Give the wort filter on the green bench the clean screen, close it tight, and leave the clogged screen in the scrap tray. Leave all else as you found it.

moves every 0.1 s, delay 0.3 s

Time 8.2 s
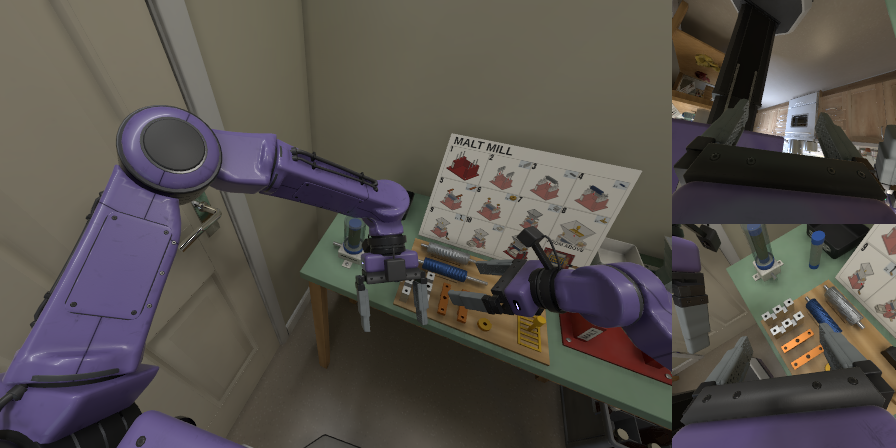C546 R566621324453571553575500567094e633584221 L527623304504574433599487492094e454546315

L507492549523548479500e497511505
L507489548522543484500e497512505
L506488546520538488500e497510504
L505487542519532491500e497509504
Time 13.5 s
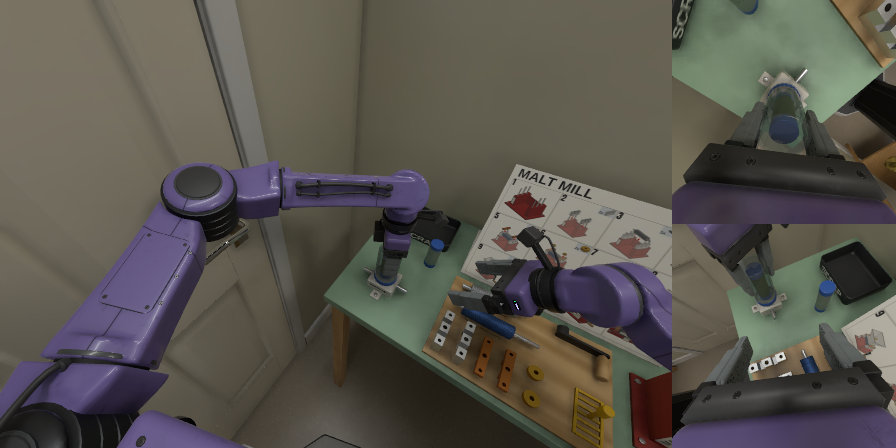C546 R566621324453571553575500567094e633584222 L532635346500600500489500401055e453566322

L500500501501433500500
L500500501501434500500
L500500501501434500500e508482494
L500500501501434500500
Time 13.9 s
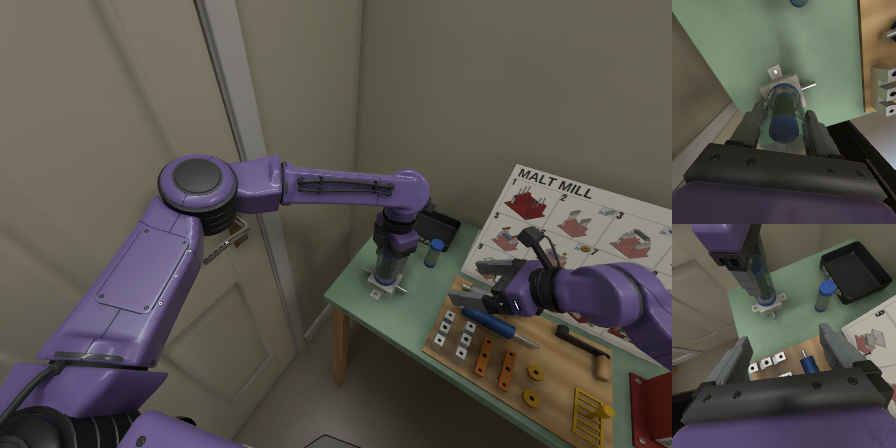C546 R566621324453571553575500567094e633584222 L532635346500600499557500418055e455560320

L500500501501434500500
L499500501501434501500
L500500501501434501500e511482490
L499500501501434501500
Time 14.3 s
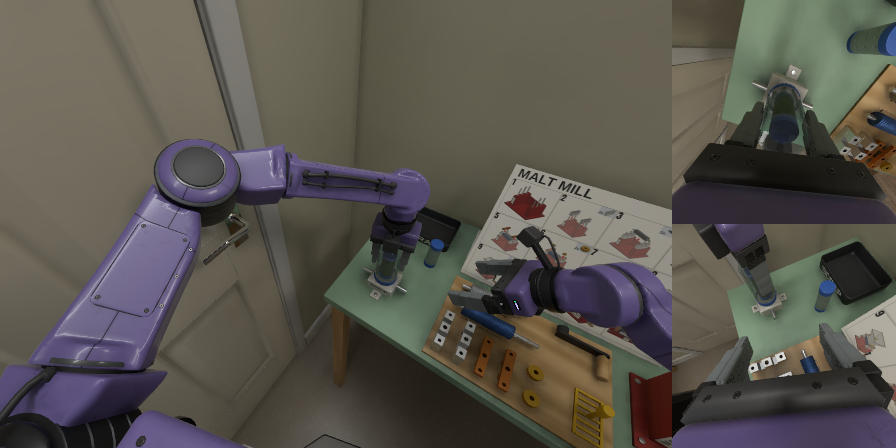C546 R566621324453571553575500567094e633584222 L532635346500600499596499473055e457556319

L499500501501434501500
L499500501501434501500
L500500501501433501500
L500500501500434501500e517485486
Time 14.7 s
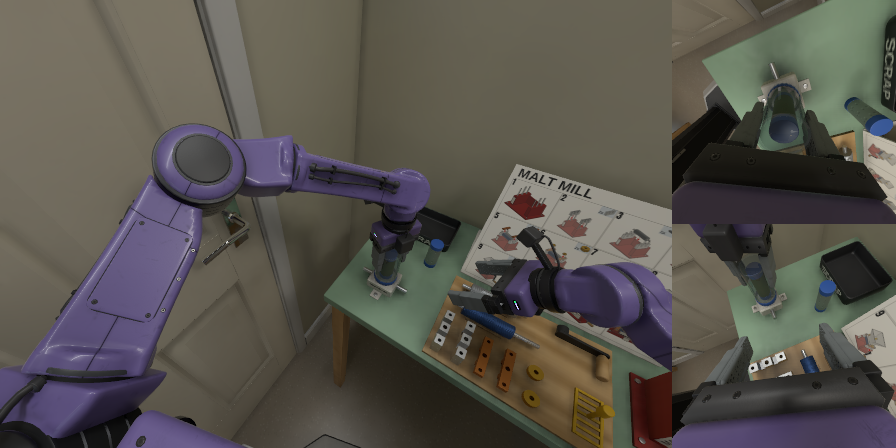C546 R566621324453571553575500567094e633584222 L532635346501600499586500550055e460549315

L500500501500434501500
L499500501500434501500
L499500501500434501500
L499499501500434501500e518490484
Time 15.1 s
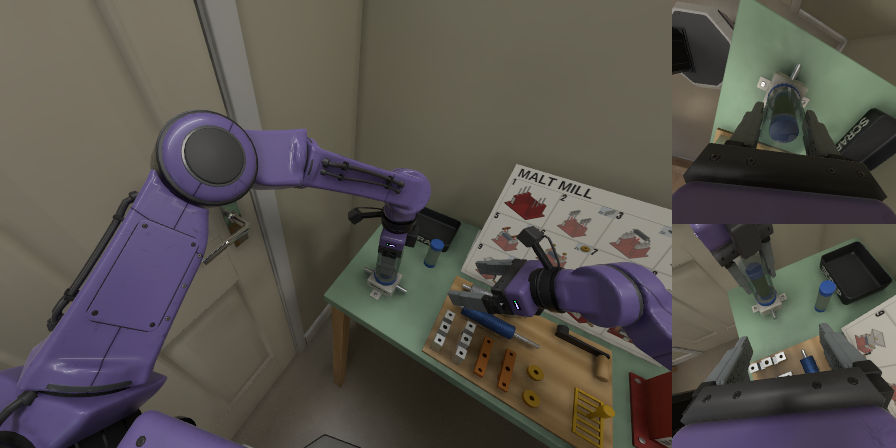C546 R566621324453571553575500567094e633584222 L532635346501600500515500599055e467542310

L499499501500434501500
L499499501500434501500
L499499501500434501500
L499499501500434501500e513497489
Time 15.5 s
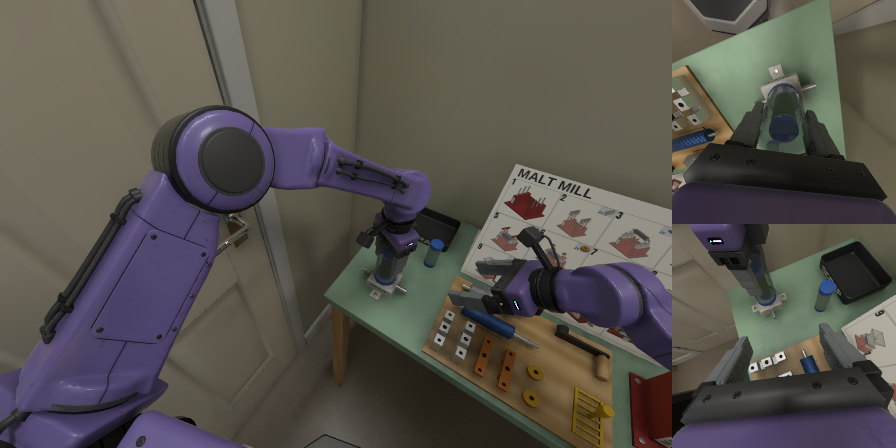C546 R566621324453571553575500567094e633584222 L532635346501600500447500585055e471538305

L499499501500434501500e507499495
L499499501500434500500e501501501
L499499501500434500500e500501502
L499499501500434500500e500501501
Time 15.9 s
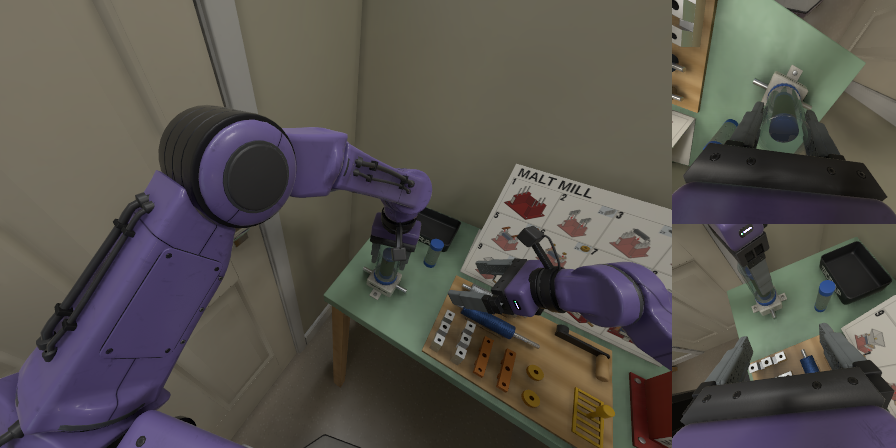C546 R566621324453571553575500567094e633584222 L532634346501600501402500521055e477535299

L499499501500434500500e500501501
L499499501500434500500e501500499
L499499501500434500500e501500499
L499499501500434500500
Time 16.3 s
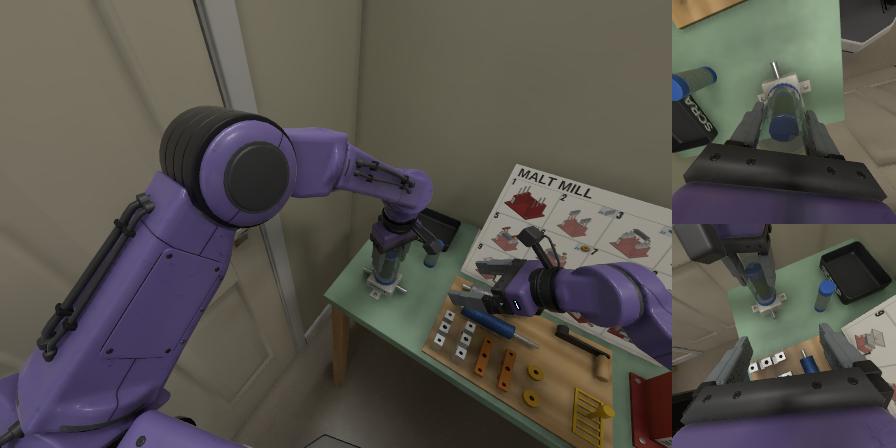C546 R566621324453571553575500567094e633584222 L532634346500600500422500437055e477536299

L499499501500446500500
L499499501500467500500
hold
hold
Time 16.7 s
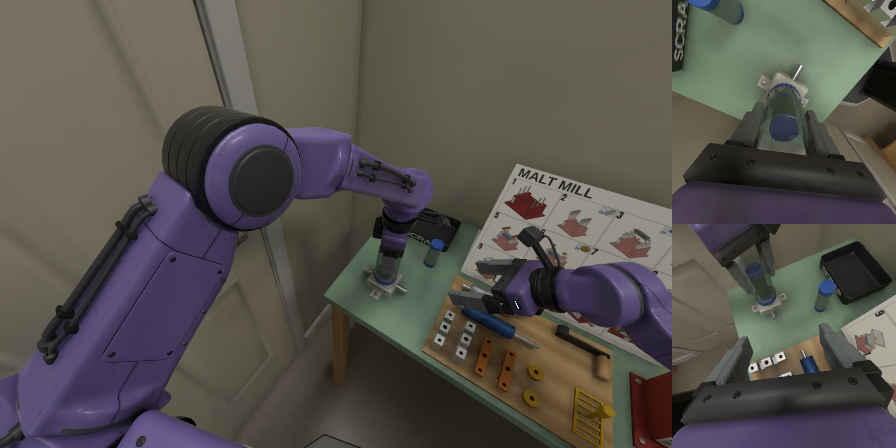C546 R566621324453571553575500567094e633584222 L532634346500600500489500401055e480535297

hold
hold
L499500500500500500500
hold
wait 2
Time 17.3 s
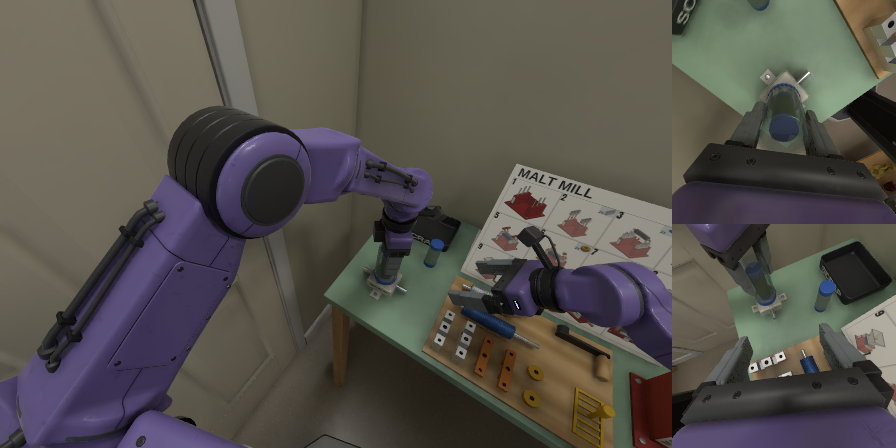C546 R566621324453571553575500567094e633584222 L532634346500600500501500400055e481535296

L499500500500500500500
hold
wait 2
L499500500500501500512
hold
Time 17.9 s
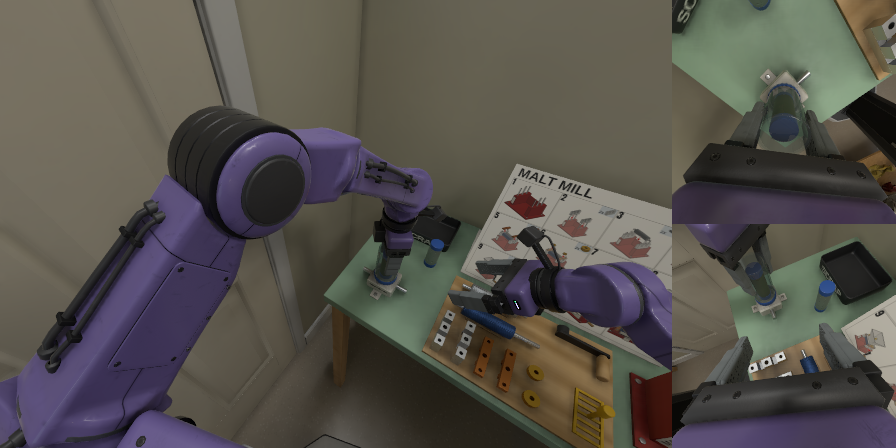C546 R566621324453571553575500567094e633584222 L532634346500600500502500400055e481535296

hold
hold
L501500500500506500500
L500500500500526500500
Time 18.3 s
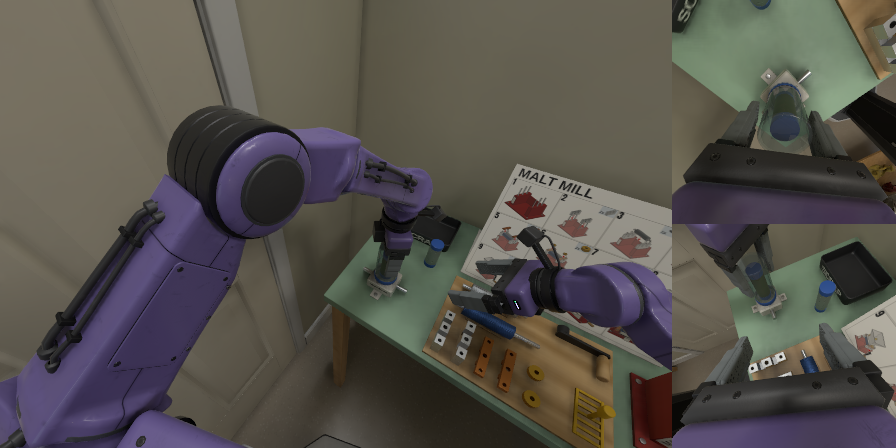C546 R566621324453571553575500567094e633584221 L532634346500600500502500400067e481535296

L500500501500547500500
L499500500500562500500
L500499500500566500500e480506519
L500500500499566500500
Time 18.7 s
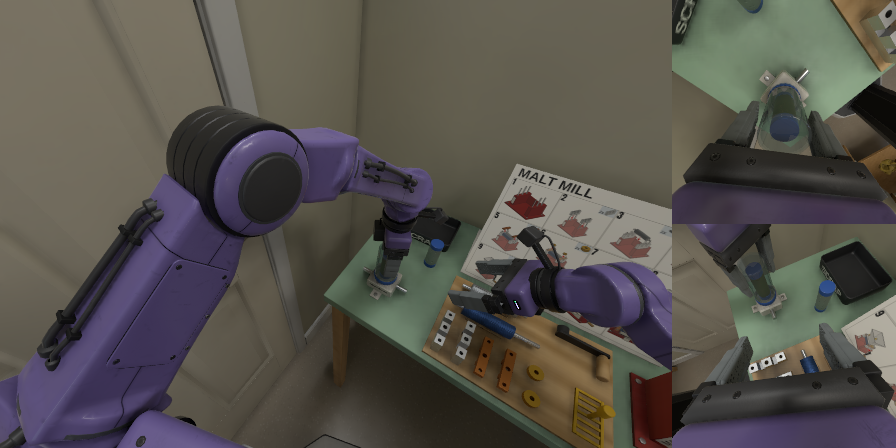C546 R566621324453571553575500567094e633584222 L532634346500600500477500403067e479535298

L500500500499566500500
L500500500499566500500
L500500500500566500500
L500500500500566500500e482513516
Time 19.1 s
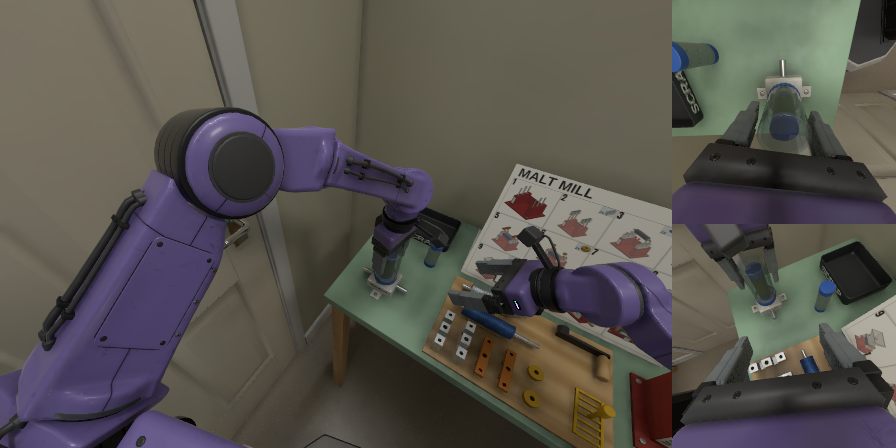C546 R566621324453571553575500567094e633584222 L532634346500600500420500440067e474537302

L500500500500566500500
L500500500499566500500
L500500500499566500500e484516515
L500500499499566500500
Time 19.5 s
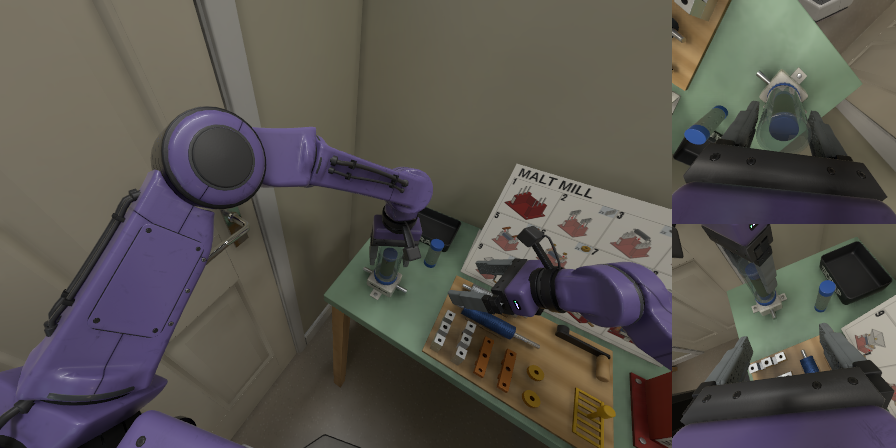C546 R566621324453571553575500567094e633584222 L532634346500600500403500526067e466542309

L500500500500566500500
L500500500500565500500e487519512
L500500500500565500500
L500500500500566500500
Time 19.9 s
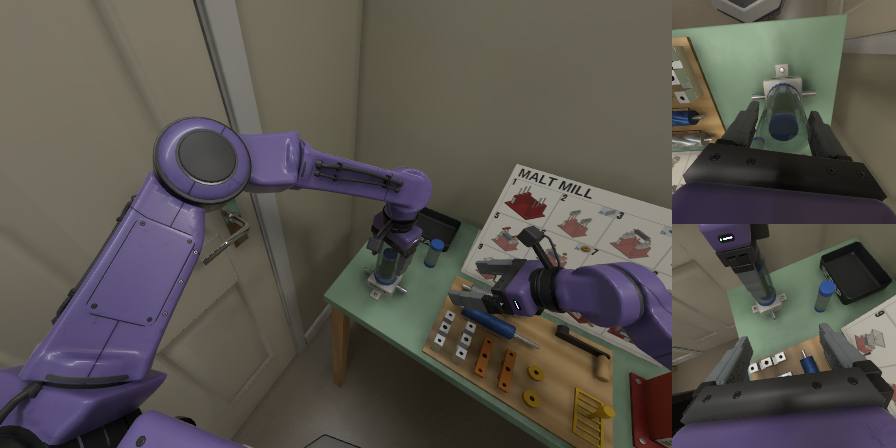C546 R566621324453571553575500567094e633584221 L532634346500600500443500582067e462546313

L500500500500566500500e489519509
L500501499500566500500
L500500499500566500500
L500500500500566500500e493520507
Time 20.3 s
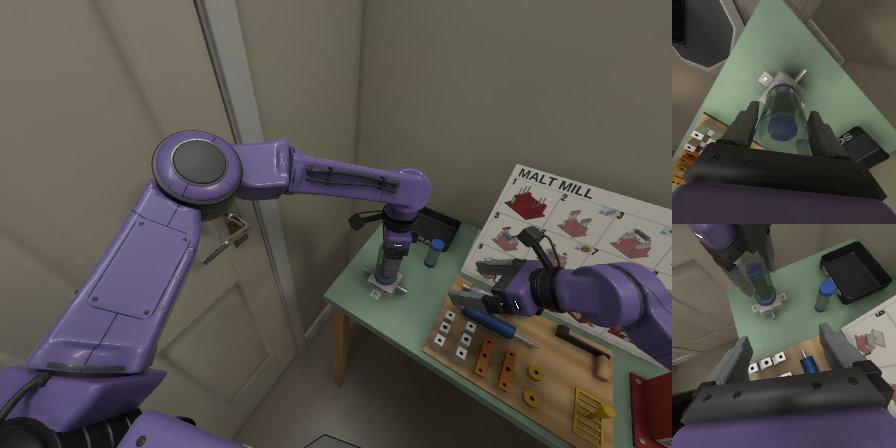C546 R566621324453571553575500567094e633584221 L532634346500600500528500596067e457554318

L500500500499566500500
L500501500499566500500
L500500500500566500500e495520505
L500500499500566500500
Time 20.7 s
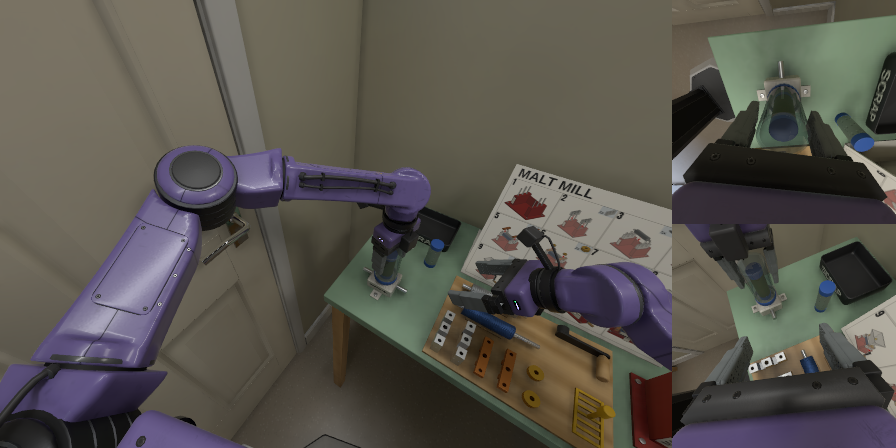C546 R566621324453571553575500567094e633584221 L532634346500600500583500555067e455559320

L500500499500566500500
L500500500500566500500e497519503
L500500500500566500500
L500500500500566500500
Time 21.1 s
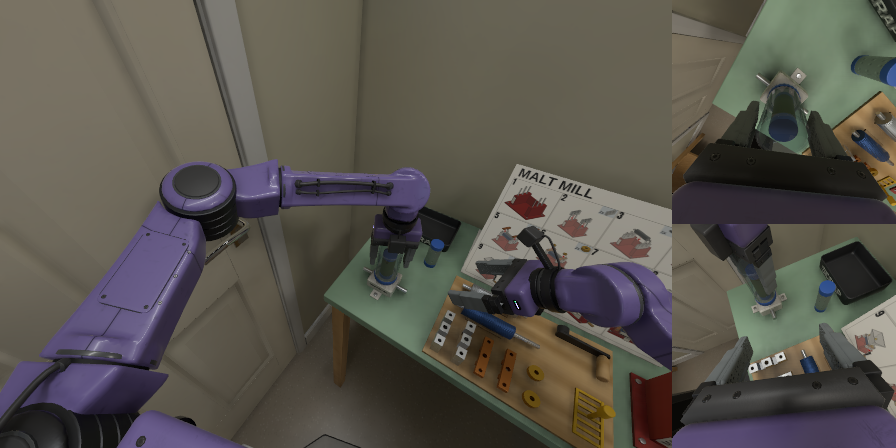C546 R566621324453571553575500567094e633584221 L532634346500600500598500479067e453566321

L500500500500566500500e497517501
Re500500500 L500500500499566500500
L500500500499561500500
L500500501500541500500e499511501
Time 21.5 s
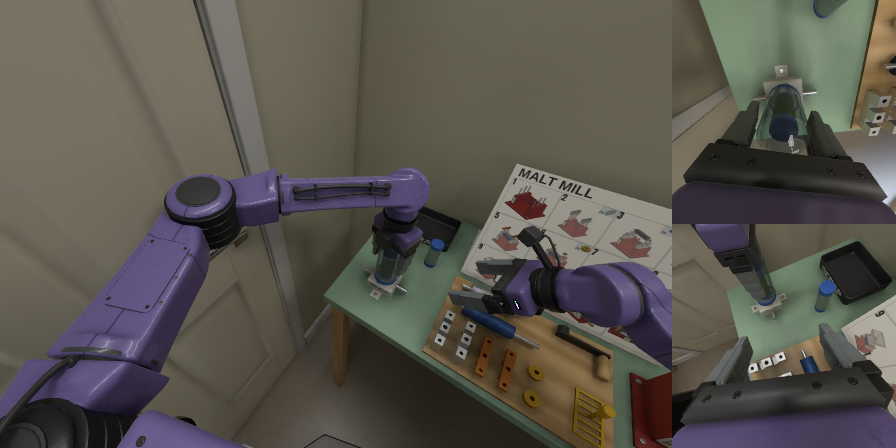C546 R566620324453571553575500567094e633584221 L532634346500600500545500410067e452573322

L499501500500520500500
L500500500
hold
L500500499500500500500
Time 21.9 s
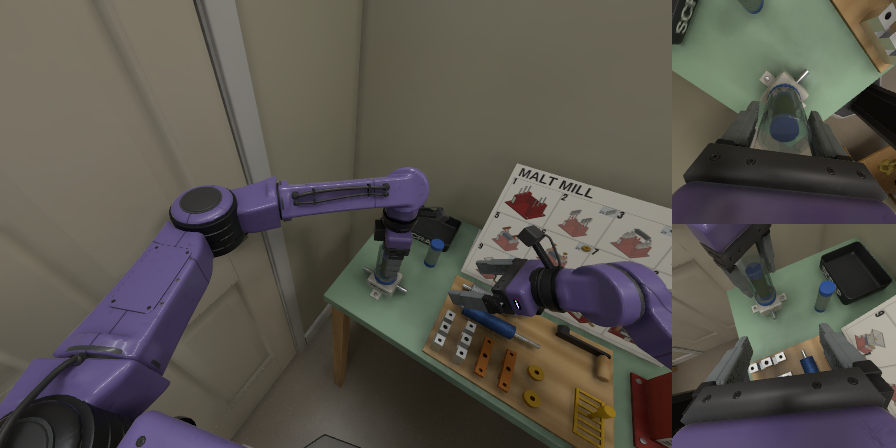C546 R566620324453571553575500567094e633583221 L532634346500600500491500400067e452576322

hold
hold
L500500500500500500460
L500500500500500500460
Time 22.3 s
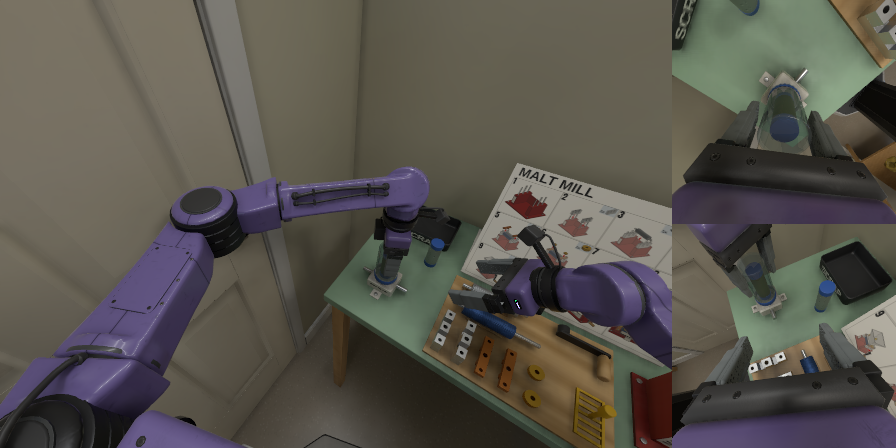C546 R566620324453571553575500567094e633583221 L532634346500600500489500401067e451577322

L500500500500500500460
L500500500500500500490
L500500500500495500490
L500500500500475500490
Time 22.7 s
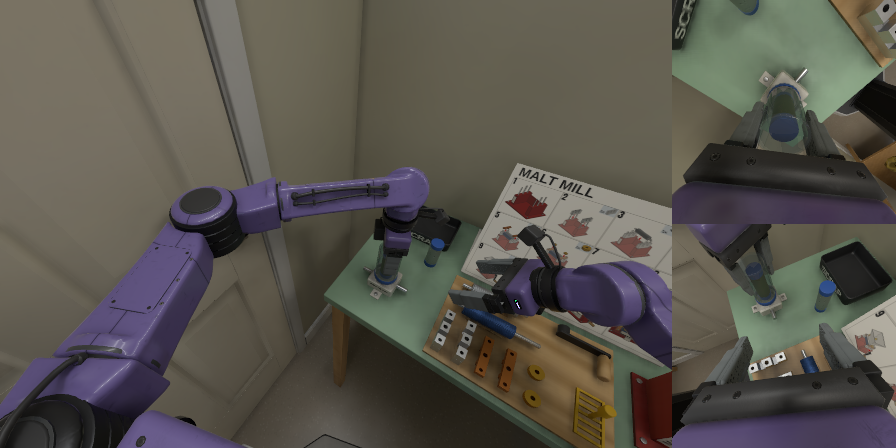C546 R566620324453571553575500567094e633583222 L532634346500600500489500401056e451577323

L500500500500454500500e502490500
L500500500500439500500
L500500500500435500500
L500500500500434500500e503483499
L500500500500434500500
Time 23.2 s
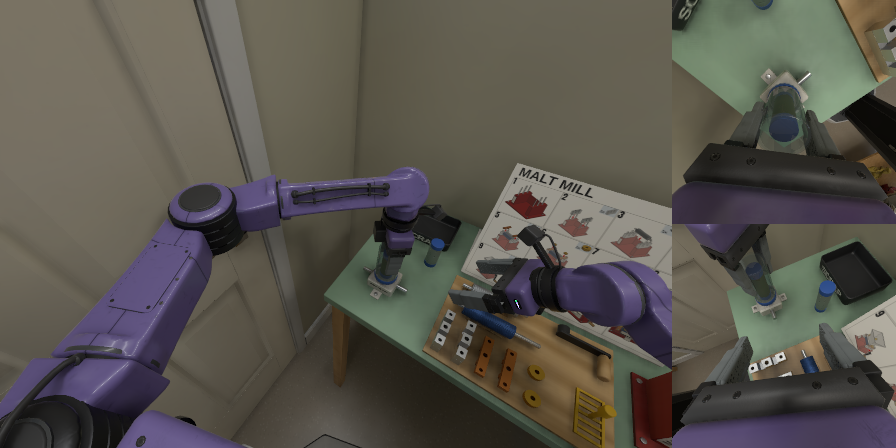C546 R566620324453571553575500567094e633583222 L532634346500600500523500403056e452574323

L500500500501434500500
L500500500501434500500e503482497
L500500500501434500500
L500500500501434500500
